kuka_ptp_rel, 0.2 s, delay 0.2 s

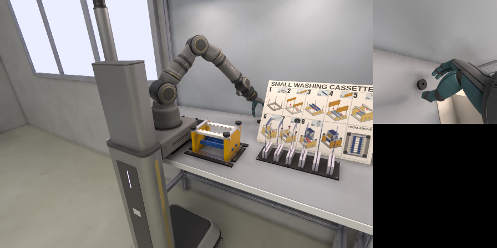R joints 23 40 -14 99 -23 6 34, 485 -316 47, -4 -5 -100, 72 -70 1, 46, tips 13 10 105, 18 69 105, 3 69 105. Torso joints 569. Base. Camera -640 -627 502, 74 54 -40, 56 -82 -8

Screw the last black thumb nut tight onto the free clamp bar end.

PTP_REL {A1 0.05, A2 0.27, A3 -0.04, A4 -0.04, A5 0.07, A6 -0.23, A7 -0.09}
GRIP(46.1)
